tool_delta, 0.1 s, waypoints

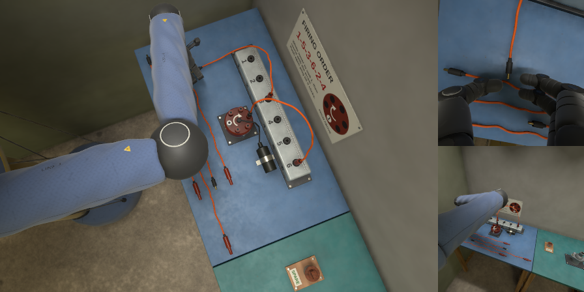R -111 1070 506, 17 98 8, 52 -2 -85, 29, tips 0 -26 158, 15 25 160, -15 25 160. Base. Camera 1121, 0 98 18, 100 0 0

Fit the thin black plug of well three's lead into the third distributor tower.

R516498516502489496501t500500500i500500500m500500500 B500500500
